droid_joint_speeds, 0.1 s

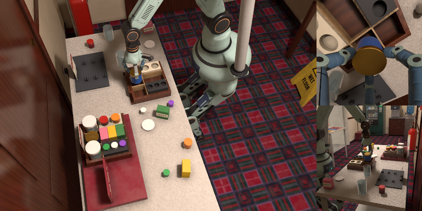R joints -10 17 116 5 38 -22, 402 94 120, 0 8 -100, 88 47 4, 54, tips 0 -34 146, 30 17 146, -31 18 146. Torso joints 255. Base. Camera 502 1058 1260, -12 -54 -83, -97 23 0

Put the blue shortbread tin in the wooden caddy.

[-0.07, 0.04, 0.05, -0.21, -0.15, 0.22, 0.73, 0.000, 0.000, 0.000, 0.000, 0.000, 0.000, 0.000, 0.000, 0.000, 0.000, 0.000, 0.000, 0.00]
